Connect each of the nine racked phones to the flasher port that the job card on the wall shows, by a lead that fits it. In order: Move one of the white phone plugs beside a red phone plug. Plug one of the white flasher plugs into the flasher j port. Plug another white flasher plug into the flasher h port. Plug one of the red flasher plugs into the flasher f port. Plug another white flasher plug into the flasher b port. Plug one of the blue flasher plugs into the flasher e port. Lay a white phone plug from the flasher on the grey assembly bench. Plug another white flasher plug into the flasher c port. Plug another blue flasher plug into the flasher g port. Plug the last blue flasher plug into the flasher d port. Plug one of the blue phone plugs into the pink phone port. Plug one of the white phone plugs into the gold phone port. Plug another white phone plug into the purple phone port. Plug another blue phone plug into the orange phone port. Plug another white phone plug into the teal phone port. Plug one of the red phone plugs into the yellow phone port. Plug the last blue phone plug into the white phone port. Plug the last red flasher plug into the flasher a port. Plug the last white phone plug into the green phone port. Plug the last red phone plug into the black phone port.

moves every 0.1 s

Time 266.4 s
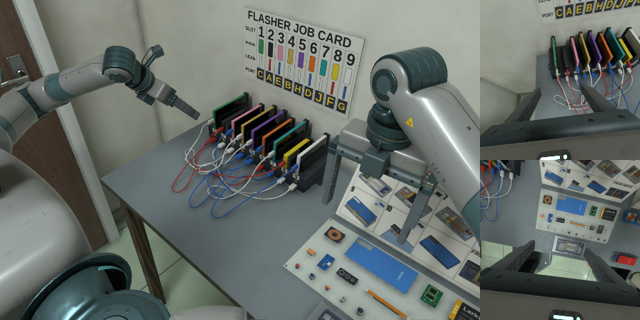C540 R552620355500600500577500436128e576589283 L457641483545576547573499431100e350623465

hold
hold
hold
hold
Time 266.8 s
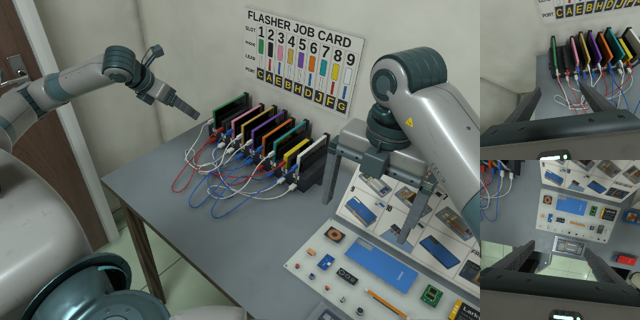C540 R552619355500600500577500436128e576589283 L456641483544576547573499431100e350623465

hold
hold
hold
hold
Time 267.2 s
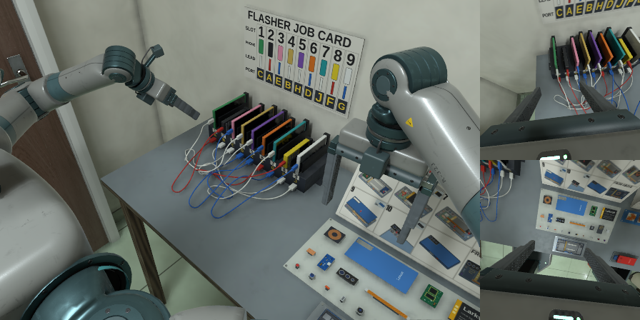C540 R552619355500600500577500436128e576589283 L456641483544576547573500431100e350623465

done
